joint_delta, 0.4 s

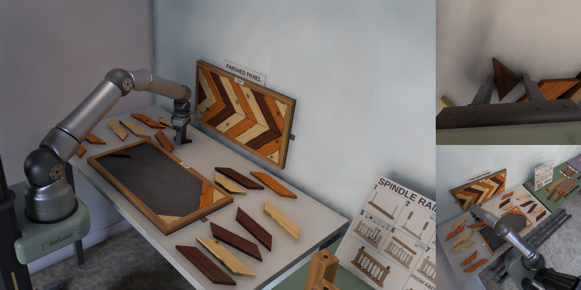R joints -17 57 -9 61 9 62 68, 697 148 8, 0 0 -100, -86 -50 0, 53. Torso joints 450. Base. Camera -322 -1102 888, 62 62 -49, 73 -68 6

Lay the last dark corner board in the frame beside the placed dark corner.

R500500500500500500500480
